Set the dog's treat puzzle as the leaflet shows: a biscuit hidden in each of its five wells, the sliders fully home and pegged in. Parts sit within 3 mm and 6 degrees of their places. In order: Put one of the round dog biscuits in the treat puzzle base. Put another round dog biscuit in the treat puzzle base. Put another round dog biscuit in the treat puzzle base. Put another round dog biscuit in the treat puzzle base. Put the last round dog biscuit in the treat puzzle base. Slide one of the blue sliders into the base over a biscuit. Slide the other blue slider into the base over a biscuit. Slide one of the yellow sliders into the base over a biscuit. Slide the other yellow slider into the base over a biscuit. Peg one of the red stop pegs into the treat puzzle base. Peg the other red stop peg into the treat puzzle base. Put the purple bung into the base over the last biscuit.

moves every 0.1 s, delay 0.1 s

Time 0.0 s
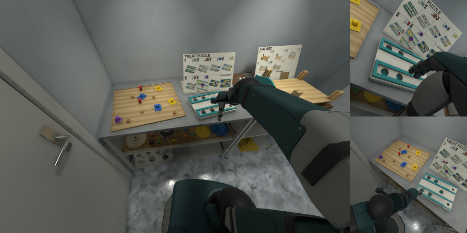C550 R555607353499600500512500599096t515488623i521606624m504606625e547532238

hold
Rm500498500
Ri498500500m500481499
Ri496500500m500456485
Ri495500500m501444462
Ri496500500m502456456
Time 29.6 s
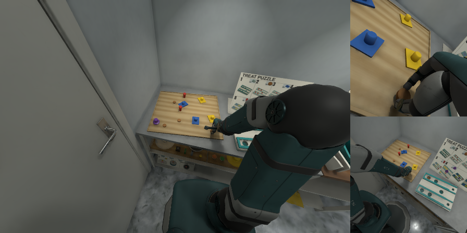C550 R562659357490600503530500595010t515528624i515564625m507543571e553534279

R530470485500509500500m500500497
R541483480500513500500m500500497
R548494476500515500500m500500497
R550499475499516500500
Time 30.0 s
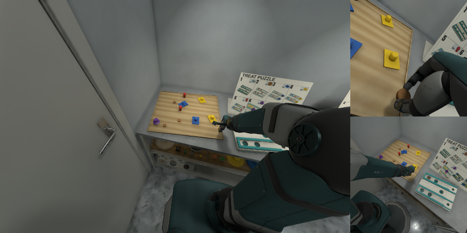C550 R573647352491599505542500591010t515528624i515563625m507543567e552531264

R551501474499516500500m500501498
R552501474499516499500
R551502475500515499500
R547504476500514499500m500501498
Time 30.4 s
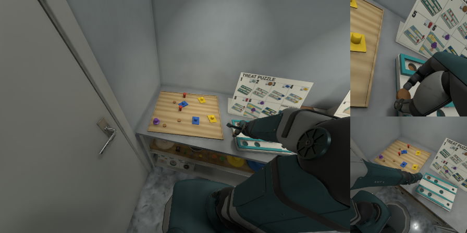C550 R595647342491599506563500578011t515528624i515563625m507544564e553531262

R537509481500511499500
R525512486499507499500
R515509492
R507504496
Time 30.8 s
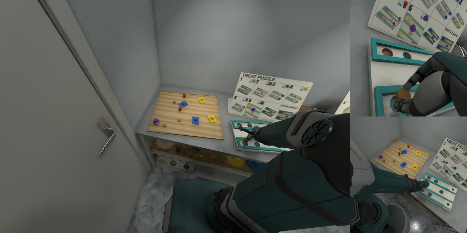C550 R607650336493599507572500569011t515528624i515563625m507545562e556531264

hold
hold
hold
hold
R500506501
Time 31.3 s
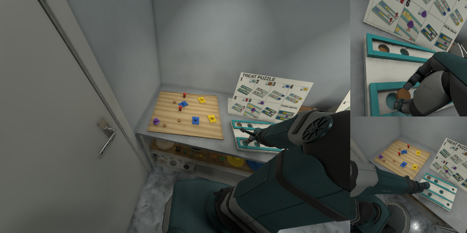C550 R608651335493600507573500569011t515528624i515563625m507545562e557532265

R500512502
R499514502
R499511502
R499507500
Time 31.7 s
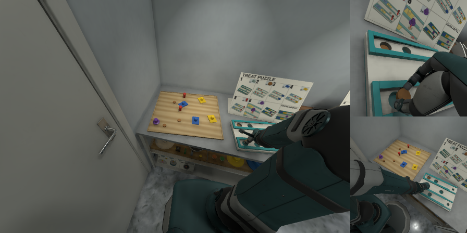C550 R608654336493600507573500569011t515528624i515563625m507545562e560532268

hold
R500500500500500500500
hold
hold
hold
